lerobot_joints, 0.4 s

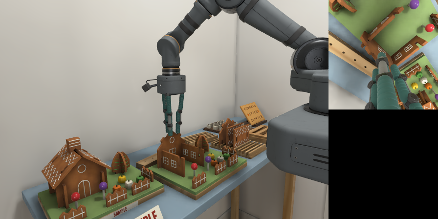R joints 53 -75 41 91 -15 55 97, 543 29 151, 2 0 -100, -100 0 -2, 28. Torso joints 854. Base. Camera -9 572 381, 72 -66 -19, -68 -73 -4
{"j1.pos": 52.8, "j2.pos": -74.5, "j3.pos": 41.0, "j4.pos": 90.6, "j5.pos": -14.9, "j6.pos": 55.3, "j7.pos": 96.9, "grip.pos": 22, "t1.pos": 854.0, "forward.pos": 0.0, "left.pos": 0.0, "turn_left.pos": 0.0}

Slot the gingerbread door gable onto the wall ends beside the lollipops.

{"j1.pos": 56.9, "j2.pos": -70.8, "j3.pos": 36.1, "j4.pos": 93.1, "j5.pos": -15.6, "j6.pos": 58.3, "j7.pos": 88.1, "grip.pos": 25, "t1.pos": 853.9, "forward.pos": 0.0, "left.pos": 0.0, "turn_left.pos": 0.0}
